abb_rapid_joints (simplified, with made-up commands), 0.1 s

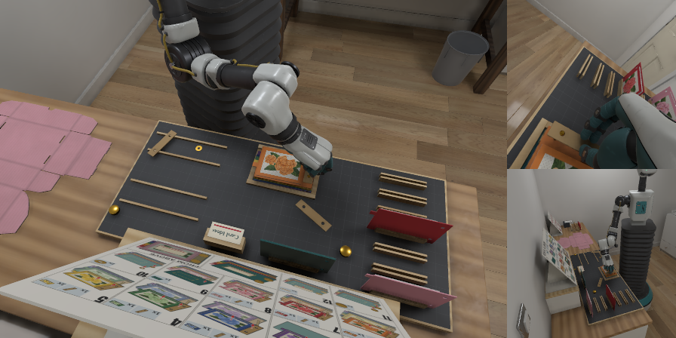R joints 15 12 98 27 -76 -19, 518 -247 79, 2 4 -100, 92 38 4, 6, tips 16 36 124, 23 55 124, 6 59 125, -10 42 58, -22 41 52. Torso joints 428. Base. Camera 696 -639 725, -37 39 -85, 75 66 -3
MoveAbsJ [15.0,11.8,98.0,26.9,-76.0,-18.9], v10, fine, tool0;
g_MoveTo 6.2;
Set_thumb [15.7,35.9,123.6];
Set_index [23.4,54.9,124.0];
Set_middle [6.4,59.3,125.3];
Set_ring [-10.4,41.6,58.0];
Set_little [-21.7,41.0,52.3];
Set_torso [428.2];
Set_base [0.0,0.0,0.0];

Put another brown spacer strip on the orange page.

MoveAbsJ [14.9,11.6,97.5,26.8,-75.4,-19.2], v20, fine, tool0;
g_MoveTo 0.0;
Set_thumb [16.0,41.4,122.0];
Set_index [23.4,54.7,123.9];
Set_middle [6.1,55.0,123.4];
Set_ring [-10.6,41.7,57.9];
Set_little [-21.1,40.1,52.8];
